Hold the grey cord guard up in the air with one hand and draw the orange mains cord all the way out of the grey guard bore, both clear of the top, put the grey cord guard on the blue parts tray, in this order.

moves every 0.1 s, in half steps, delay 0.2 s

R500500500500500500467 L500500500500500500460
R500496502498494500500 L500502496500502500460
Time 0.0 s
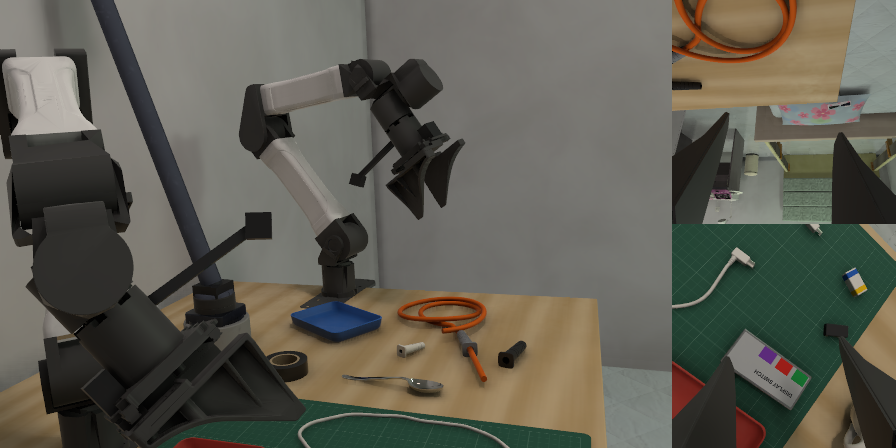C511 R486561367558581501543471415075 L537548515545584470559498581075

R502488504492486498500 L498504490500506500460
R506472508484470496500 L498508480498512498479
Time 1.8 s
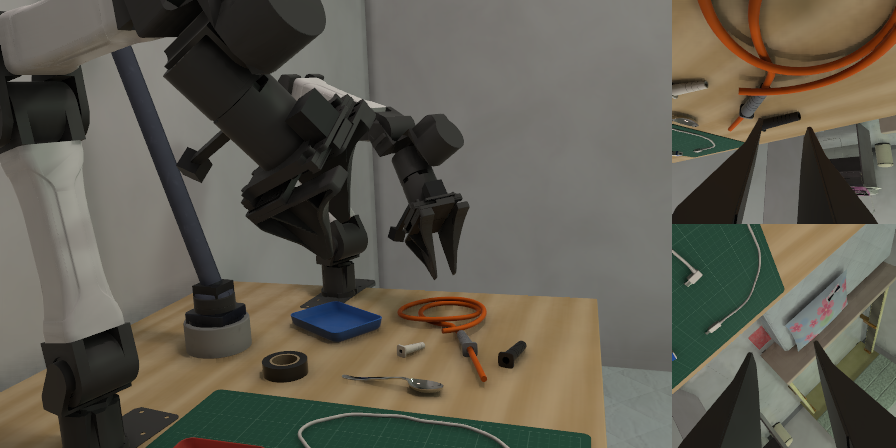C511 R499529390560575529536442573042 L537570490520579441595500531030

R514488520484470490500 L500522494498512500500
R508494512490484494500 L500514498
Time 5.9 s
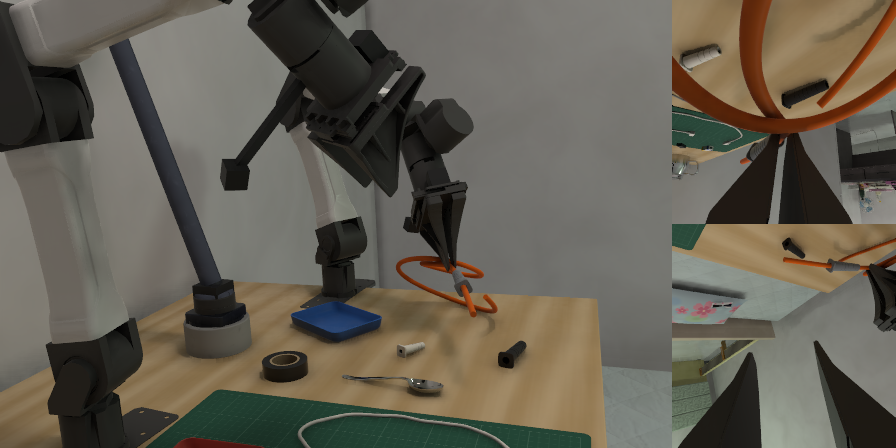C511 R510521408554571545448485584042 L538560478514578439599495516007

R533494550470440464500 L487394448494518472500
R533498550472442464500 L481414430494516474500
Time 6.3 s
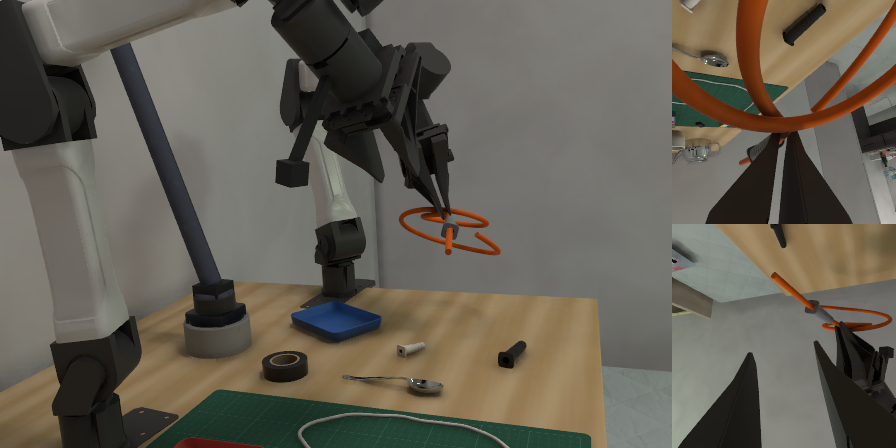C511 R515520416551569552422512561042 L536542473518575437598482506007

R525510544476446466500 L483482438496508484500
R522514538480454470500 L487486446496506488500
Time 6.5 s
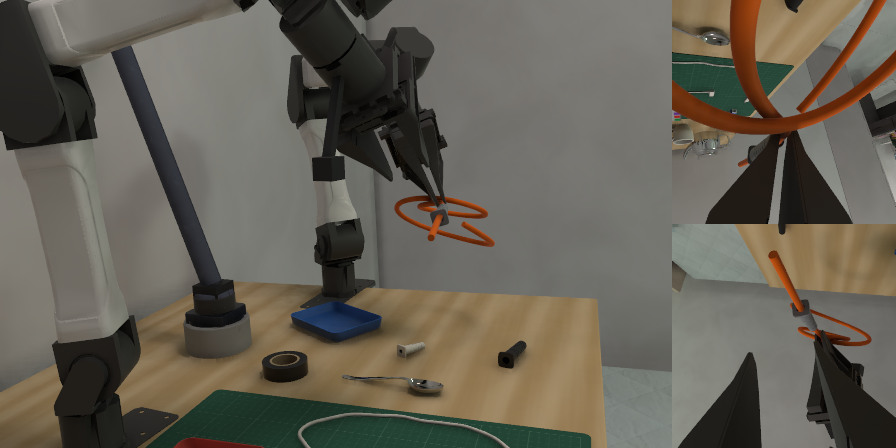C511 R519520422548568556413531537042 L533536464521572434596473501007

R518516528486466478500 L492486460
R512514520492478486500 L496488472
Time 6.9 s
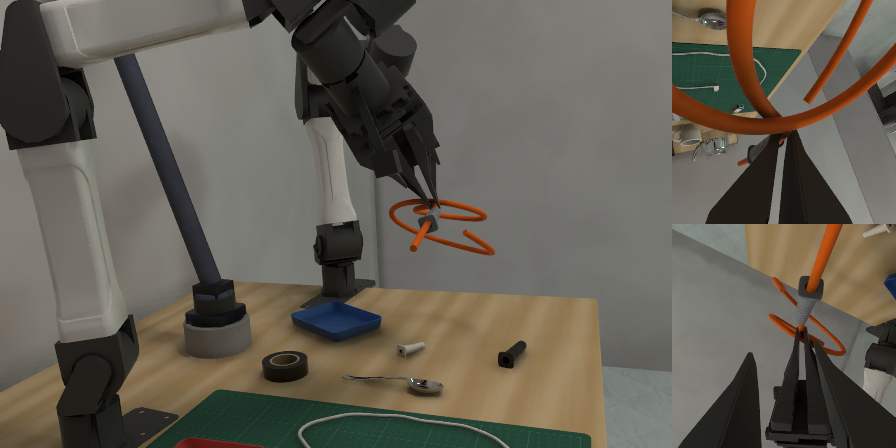C511 R522522429544566561414550508042 L530536456522572434595468497007

hold
R502504502500498500500
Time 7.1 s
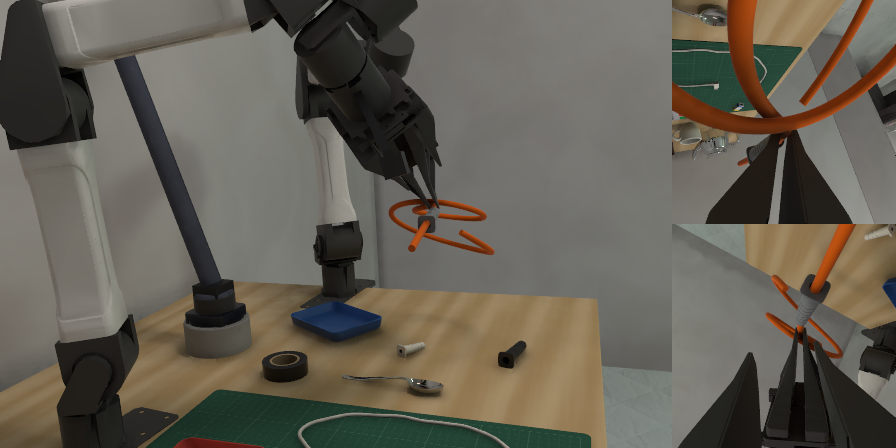C511 R523523429544566561415552505042 L529536455522571433595468497007

hold
hold
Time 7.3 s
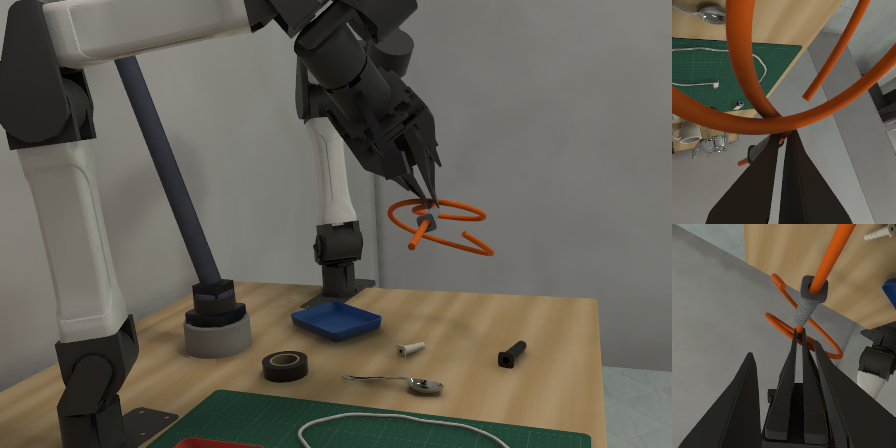C511 R523523430544566561415552505042 L529535455522571433595468497007

hold
hold
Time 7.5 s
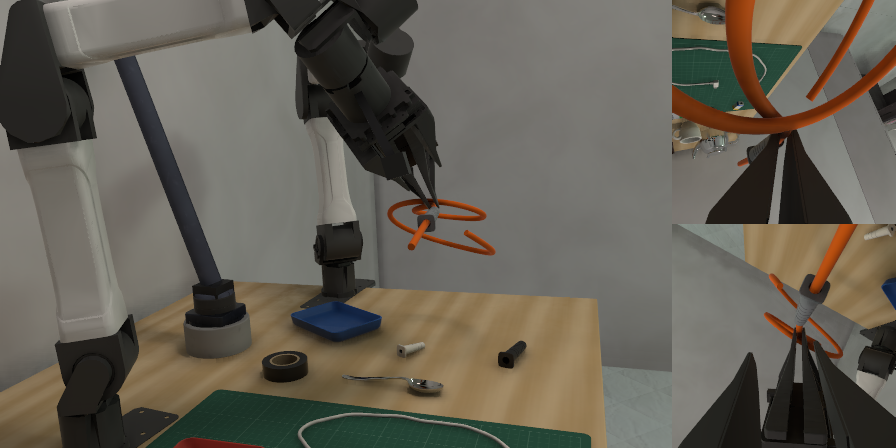C511 R523523430543566561415552504042 L529535455522571433595468497007

hold
hold
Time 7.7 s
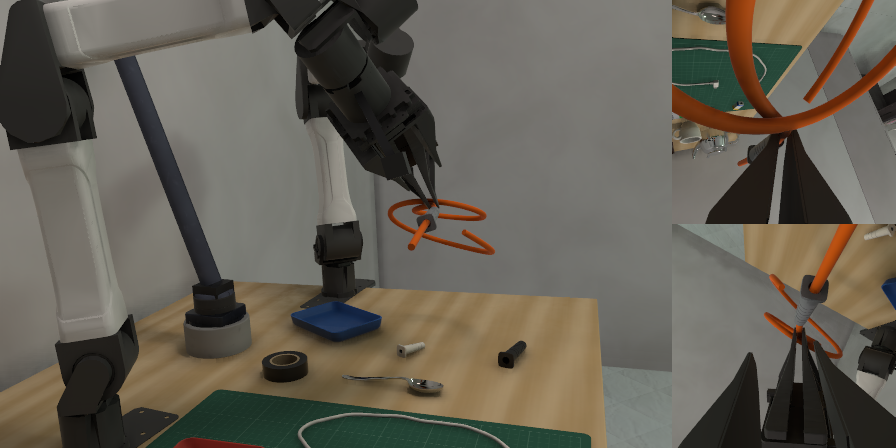C511 R523523430543566561415552504042 L529535455522571433595468497007

hold
R498510504
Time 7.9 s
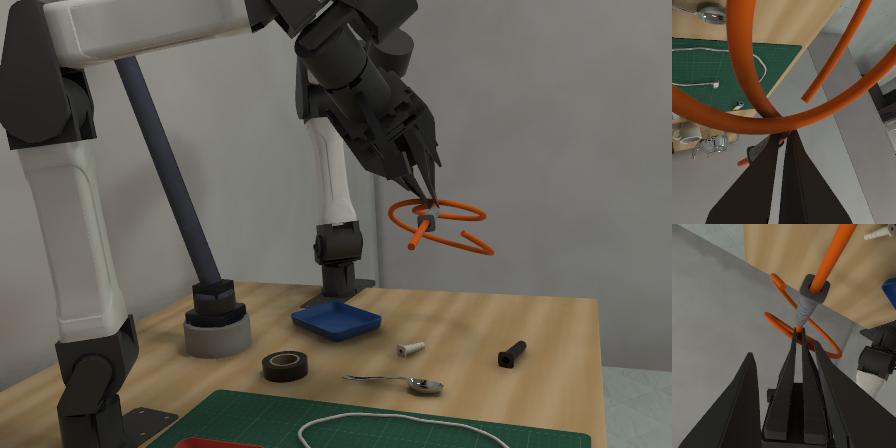C511 R523523430543566561415552504042 L529536455522571433595468497007

R496520506
R496532508
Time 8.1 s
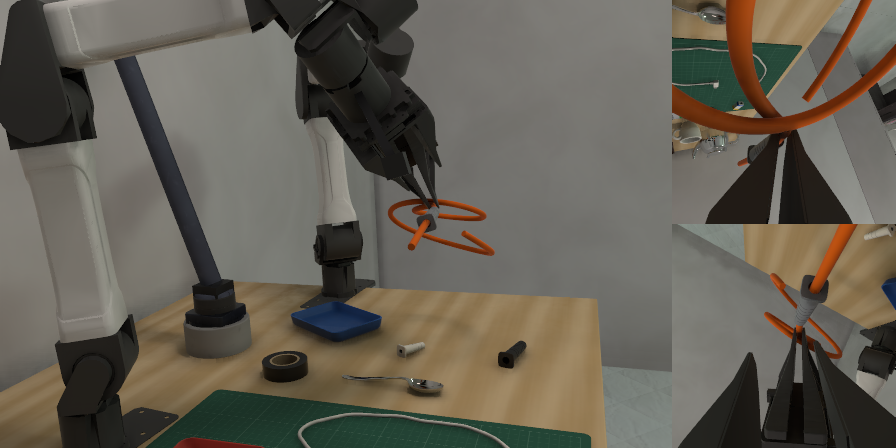C511 R523523430543566561415552504042 L529536455522571433595468497007

R496538512
R496540514
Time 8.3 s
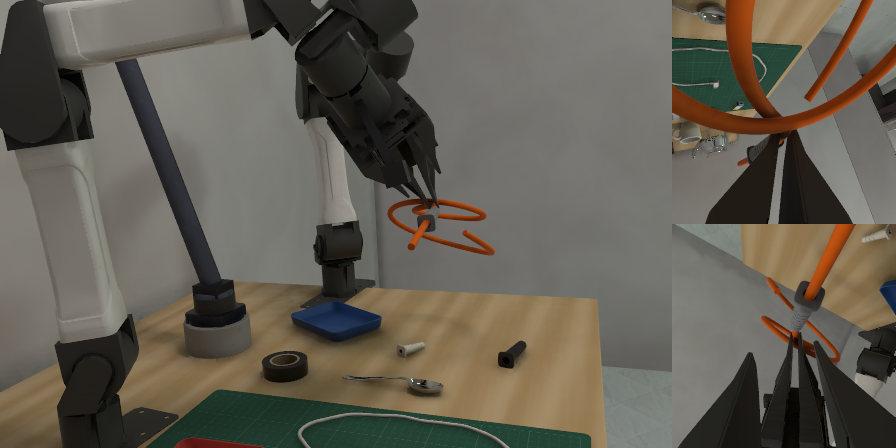C511 R522526430543566561414552504042 L529536455522571433595468497007

R498540516
R502536518
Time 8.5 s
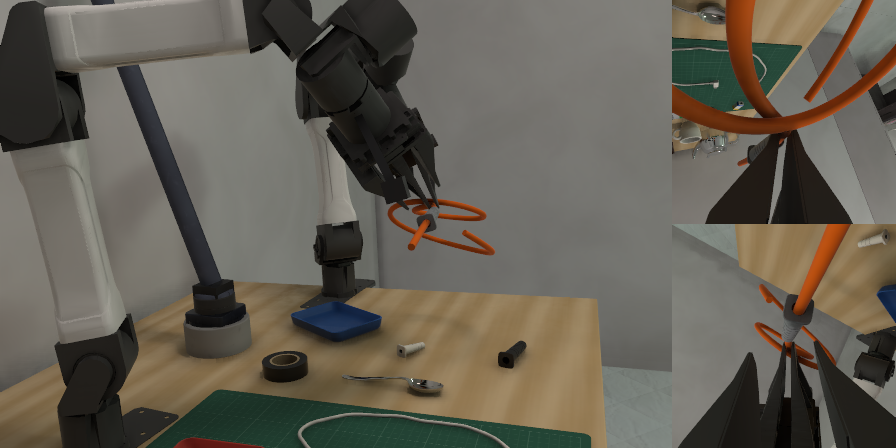C511 R522530432543566561414552504042 L529536455522571433595468497007

R504532518
R506524514
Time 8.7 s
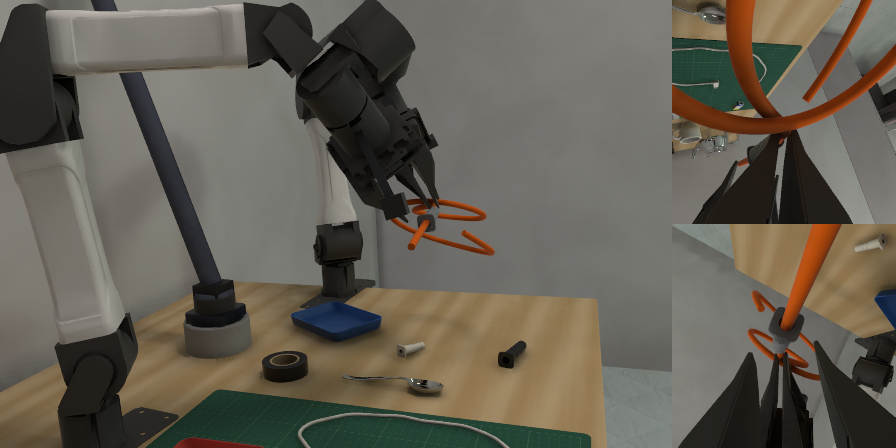C511 R522533433543566561415552504042 L529536455522571433595468497007

R506516510
R506508506
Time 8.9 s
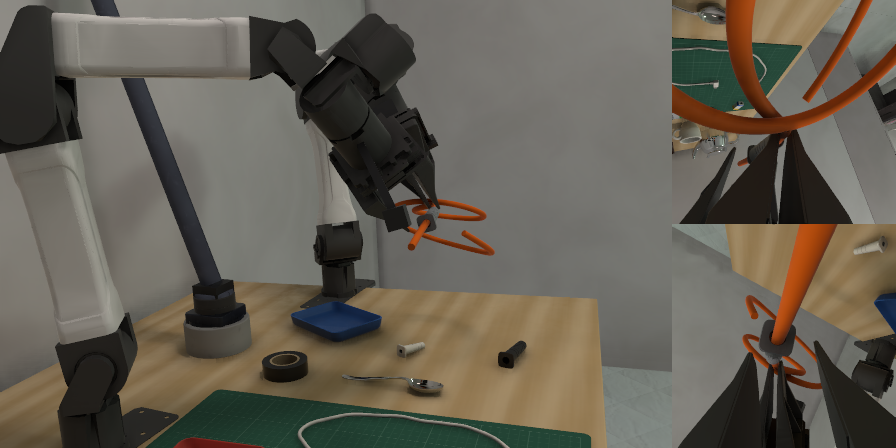C511 R523536435543566561415552504042 L529536455522571433595468497007

R502506504
hold
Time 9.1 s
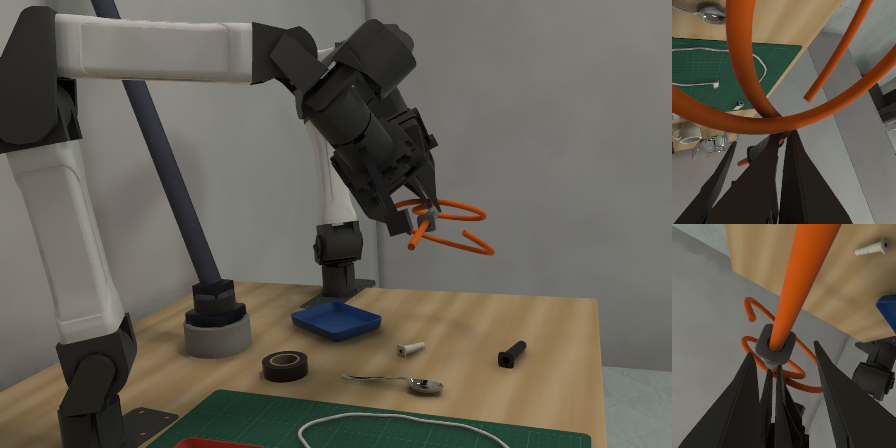C511 R523537436543566561415552504042 L529536455522571433595468497007

R500504500500500502460
R502504500500500500460
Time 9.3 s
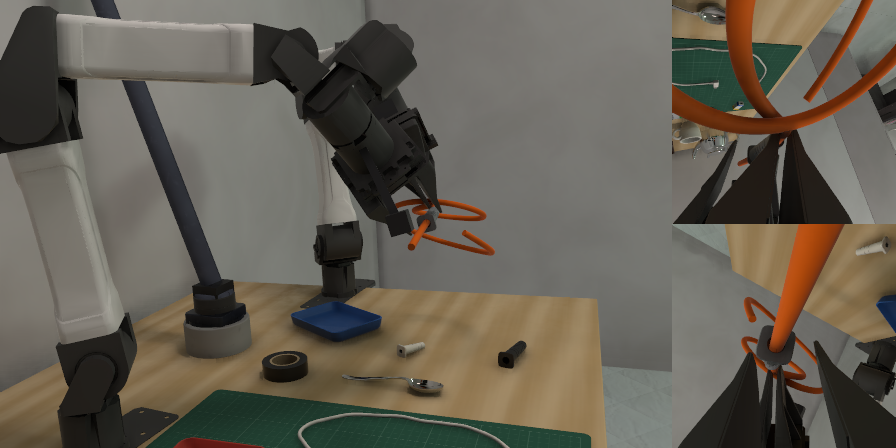C511 R523537436543566561415552504042 L529536455522571433595468497007

R500504502500500500462
R500504500
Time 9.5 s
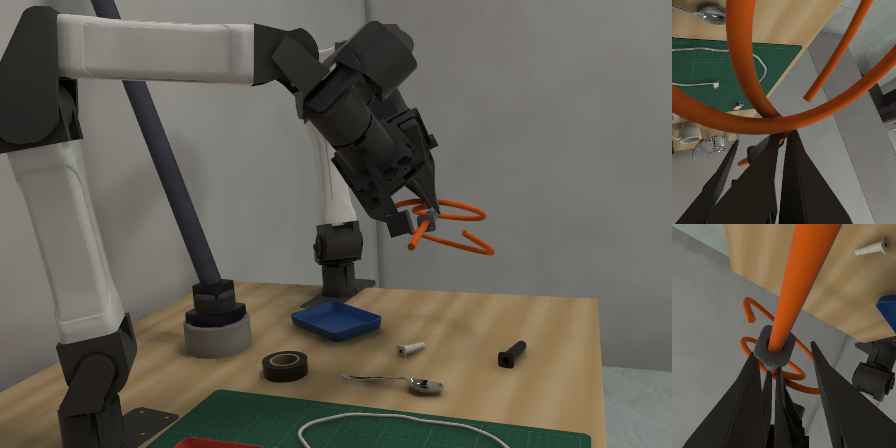C511 R523537436543566561415552504027 L529536455522571433595468497007

hold
hold
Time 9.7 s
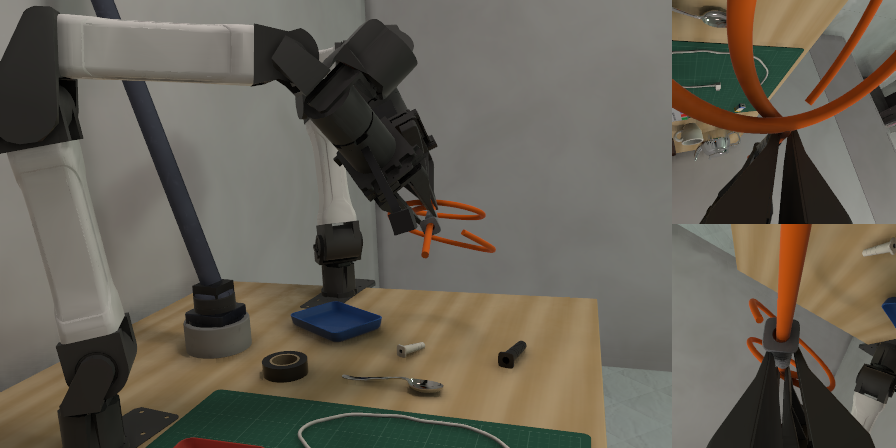C511 R525537436545565561416554505015 L529536456521572434595468496007

hold
hold
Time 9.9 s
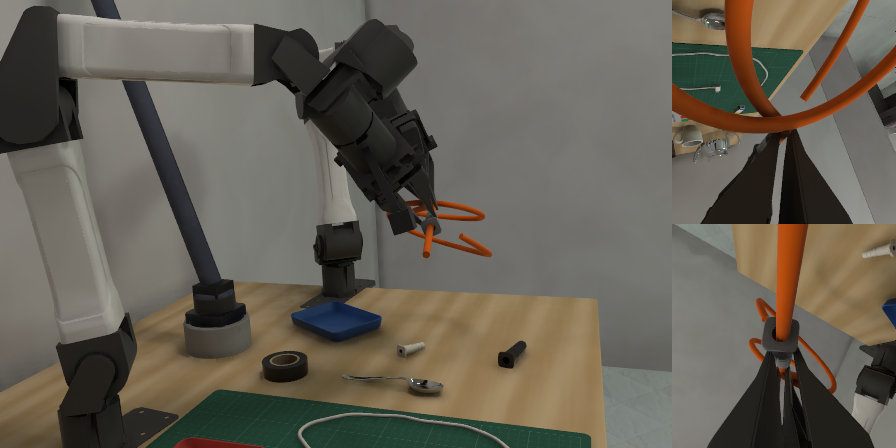C511 R525537436545565561416554505014 L529536456522572434595468496007

hold
L506486494
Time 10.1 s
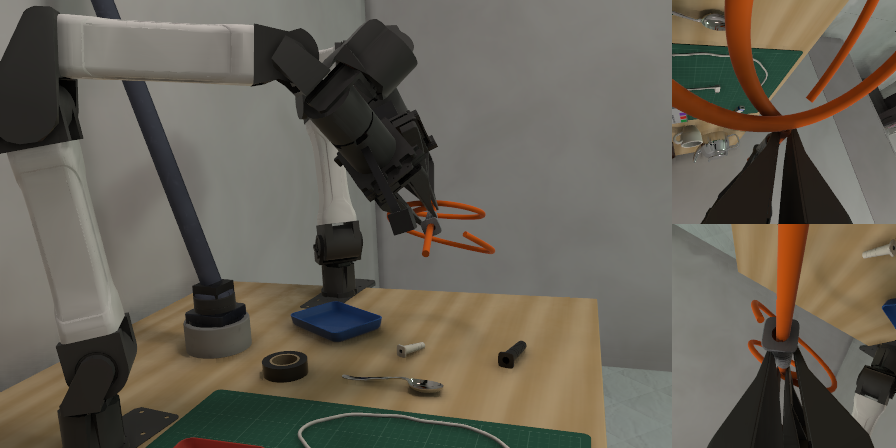C511 R525537435545565560416554505014 L529536456522572434595468497007

L508486504
L506488524
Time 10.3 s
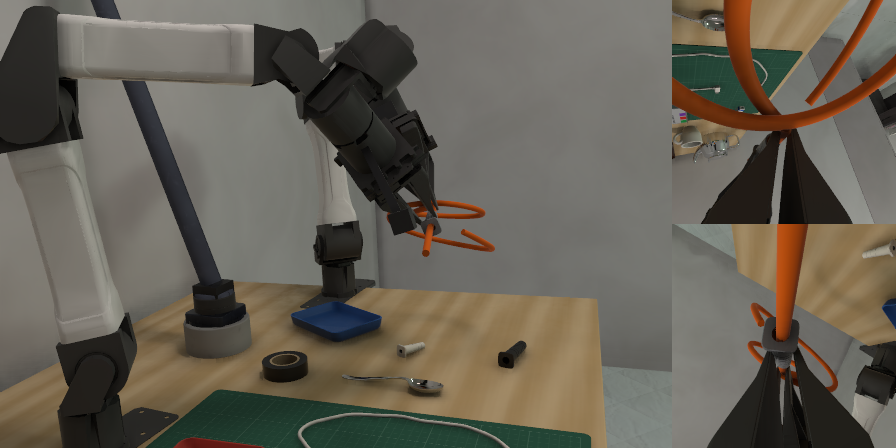C511 R525537435545566560416554505014 L529536456522572435595468497007

L511492544
L513494562
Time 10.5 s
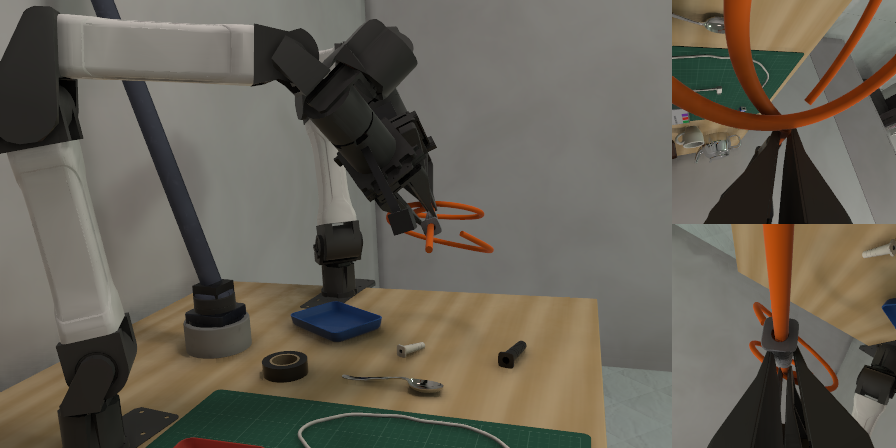C511 R525537436545565561416554505014 L529537457522572434595469496007

L513494572
L513496582
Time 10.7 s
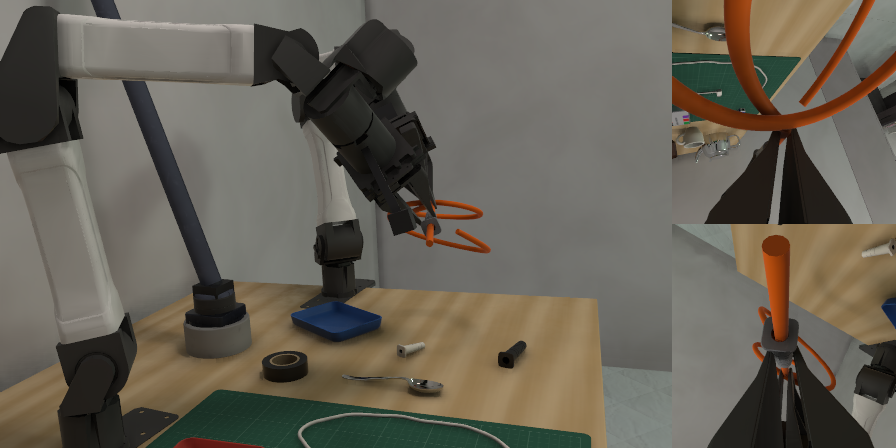C511 R524537436545565561416554505014 L530537464522571434595468497007

L513500588
L513502588
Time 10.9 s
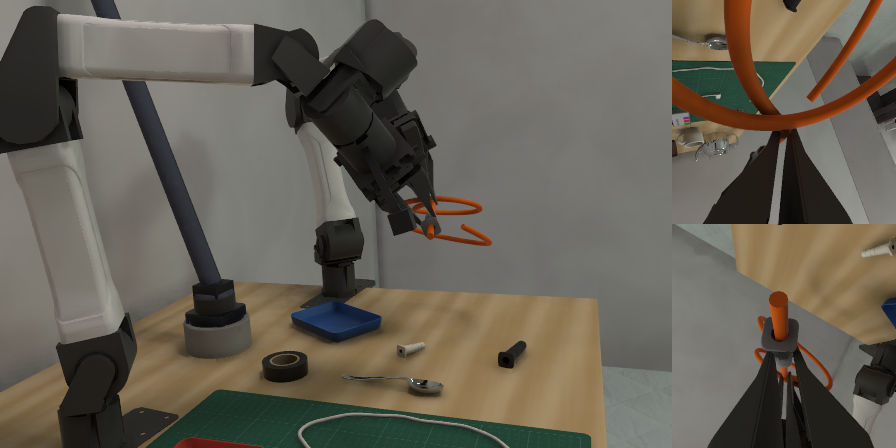C511 R524537436545565561416554505014 L531537471522570433595467498007

L511504584
L509504580
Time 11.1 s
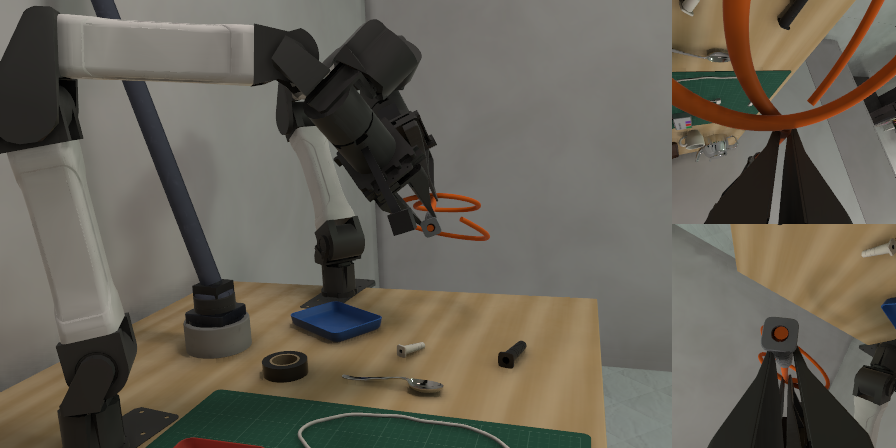C511 R524537436545565561416554505014 L533537480523570433594467498007

L507506574
L505502562
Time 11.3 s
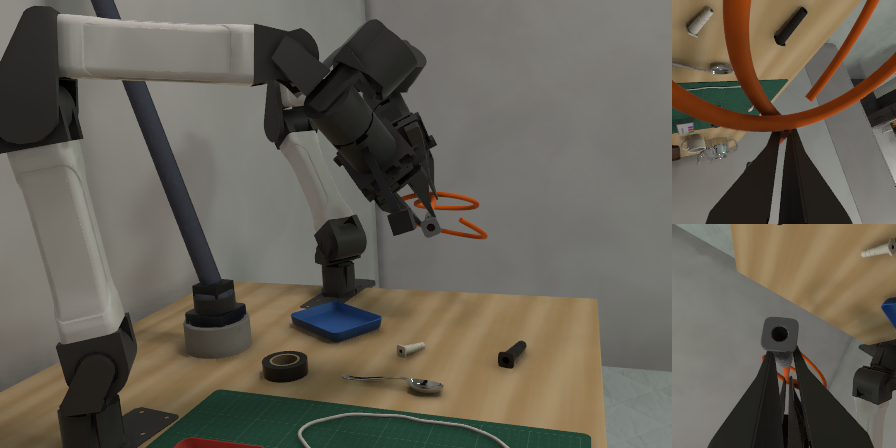C511 R524537436545565561416554505014 L534538488523570433594467498007

L505500548
L504496532
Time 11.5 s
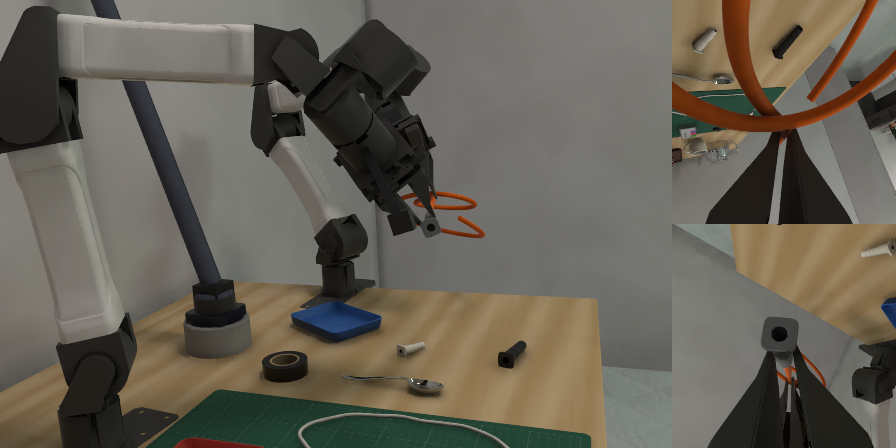C511 R524537436545565561416554505014 L534539494523570433594467498007

L504494518
L504494508
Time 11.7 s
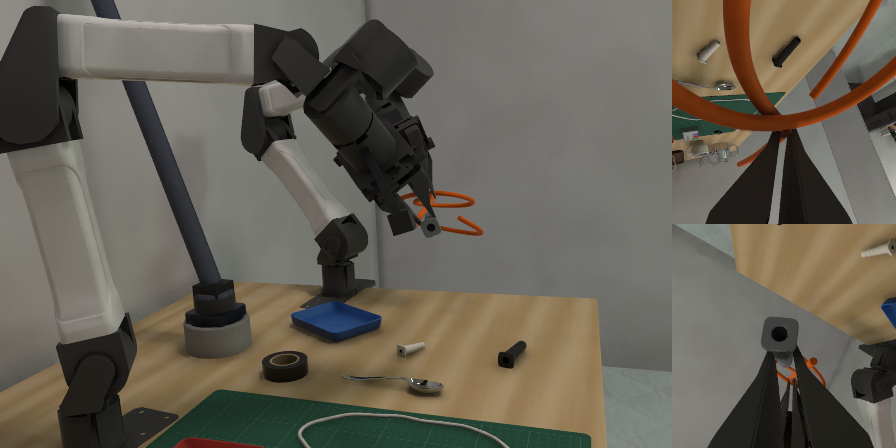C511 R524537436545565561416554505014 L534539500523571433595468498007

hold
hold
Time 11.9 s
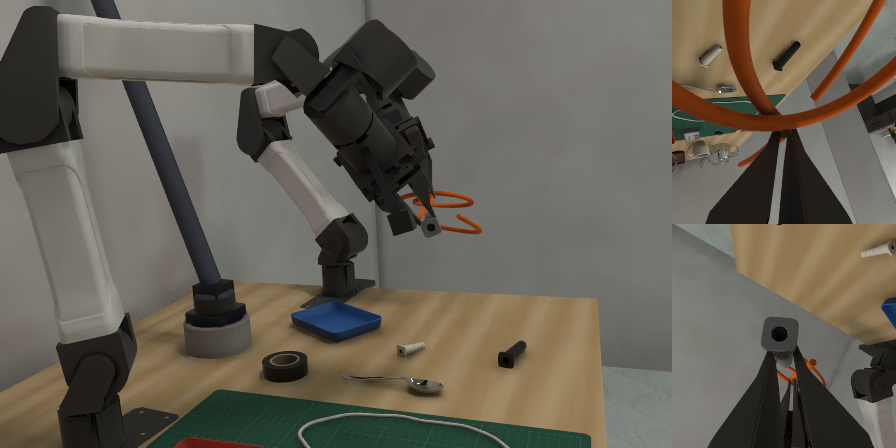C511 R524537436545565561416554505014 L535540502522571433595468498007

hold
hold
hold
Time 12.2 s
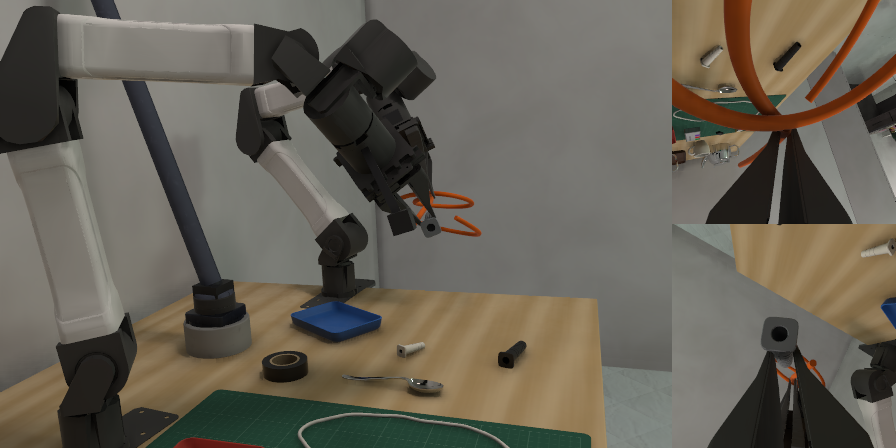C511 R524537436545565561416554505014 L535540502522571433595468498007

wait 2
R486510516 L498502490498502498500
R478516534 L494514480500504502500
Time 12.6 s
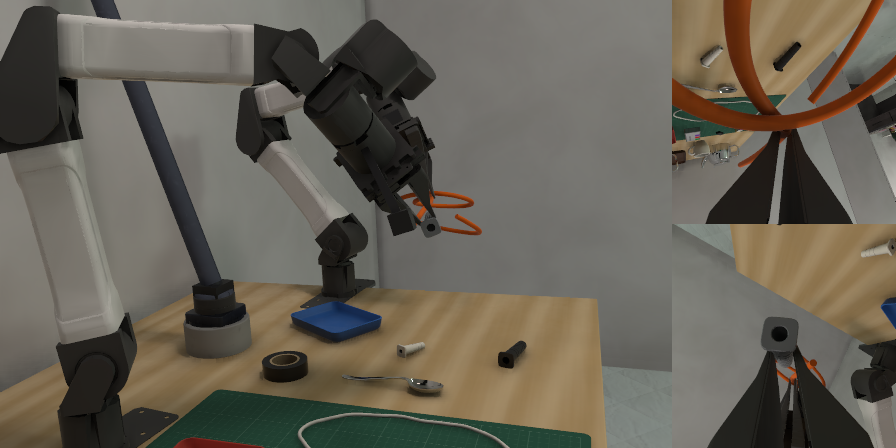C511 R524537436545565561416553505014 L535540502522571433595468498007

R467522560502496504500 L492538466502508510500
R459522579502494506500 L495556452504510518500
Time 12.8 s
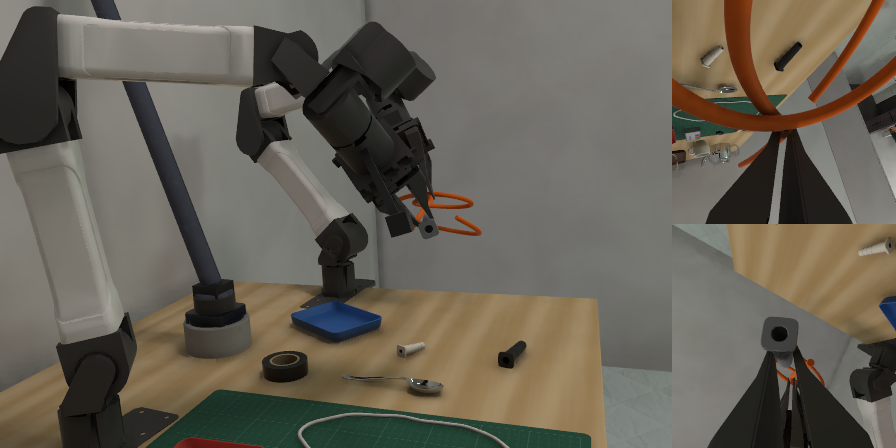C511 R523538437544566561415553505014 L534540501521571433595469497007

R449526591504494508500 L505570446504512522500
R447528593506494510500 L515578446504514524500
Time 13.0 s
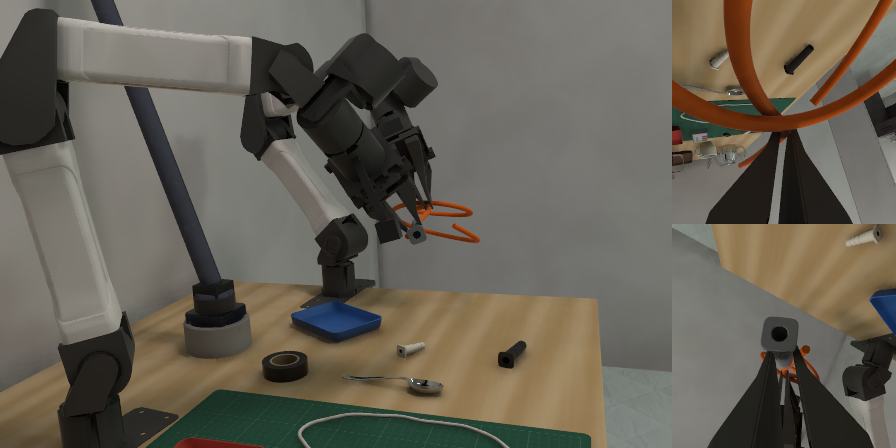C511 R520541444542566562414551503014 L533545498515573433596474494007

R445532593506494516500 L517586450506514524500
R445532593506494520500 L513586454506512524500
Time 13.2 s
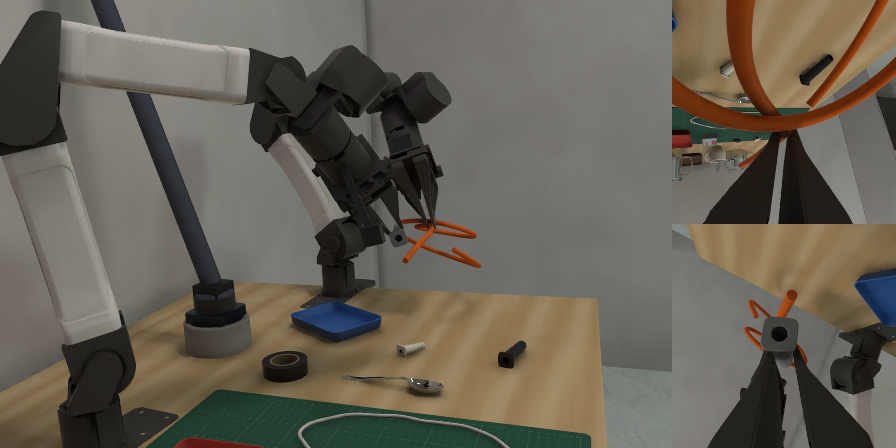C511 R516542451539567564413549502014 L533550494509575434598480491007

R447540597504494522500 L512588460506512524500
R449548597504494526500 L512588468506512522500
